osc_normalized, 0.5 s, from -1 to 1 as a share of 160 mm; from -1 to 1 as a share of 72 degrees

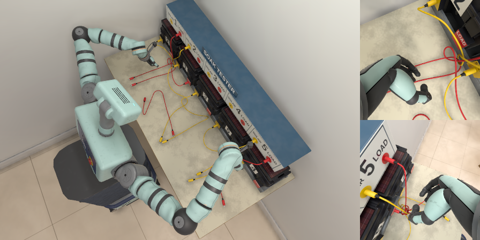R 557 -377 274, 48 46 -75, -10 -81 -57, 13, tips 14 21 91, 14 57 92, 5 36 62. L 508 316 90, 43 -57 -70, 9 -74 67, 12, tips 14 -22 90, 14 -58 91, 5 -36 62. Base. Camera 207 -456 1265, 20 32 -93, 87 -49 2

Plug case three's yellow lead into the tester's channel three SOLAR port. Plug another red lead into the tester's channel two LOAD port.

[-0.677, -0.047, 0.060, 0.000, 0.000, 0.000, 0.69, 0.000, 0.000, 0.000, 0.000, 0.000, 0.000, 0.000, 0.000, 0.000, -0.476, 0.042, 0.049, 0.000, 0.000, 0.000, 0.70, 0.000, 0.000, 0.000, 0.000, 0.000, 0.000, 0.000, 0.000, 0.000, 0.000, 0.000, 0.000]
